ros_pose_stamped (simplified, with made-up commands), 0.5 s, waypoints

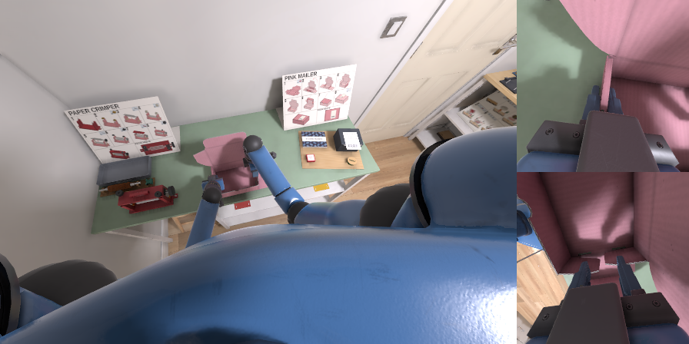R 475 -80 877, 1 0 -100, 100 4 1, 48. L 493 128 834, 69 5 -72, 1 -100 -5, 15. Base. Camera 86 -15 1668, 42 -10 -90, -22 -97 0
right_pose: {position: {x: 0.4748, y: -0.0799, z: 0.8773}, orientation: {x: 0.693, y: 0.721, z: 0.004, w: 0.004}}
right_gripper: {position: 0.0479}
left_pose: {position: {x: 0.4931, y: 0.1278, z: 0.8336}, orientation: {x: -0.928, y: 0.004, z: -0.373, w: 0.026}}
left_gripper: {position: 0.0145}
base: {forward: 0.0000, left: 0.0000, turn_left: 0.000}

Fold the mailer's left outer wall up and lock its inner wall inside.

right_pose: {position: {x: 0.4750, y: -0.0803, z: 0.9097}, orientation: {x: 0.694, y: 0.720, z: 0.000, w: -0.001}}
right_gripper: {position: 0.0486}
left_pose: {position: {x: 0.4942, y: 0.1260, z: 0.8335}, orientation: {x: -0.923, y: -0.001, z: -0.383, w: 0.038}}
left_gripper: {position: 0.0046}
